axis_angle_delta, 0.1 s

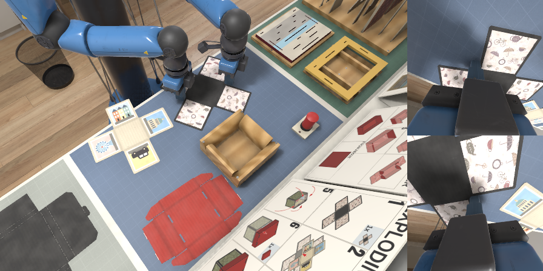R 342 -11 12, 0 -1 -100, 43 -90 1, 0. L 403 149 12, 0 1 -100, 43 -90 -1, 0. Base. Camera 759 -272 694, -34 29 -89, 66 75 -1

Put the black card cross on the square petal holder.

right position: 0.1 0.2 0.1; rotation: 0.95 -0.23 0.21 1.3
left position: 0.0 -0.2 0.2; rotation: -0.96 0.27 -0.01 1.2
base: 0.0 0.0 0.0
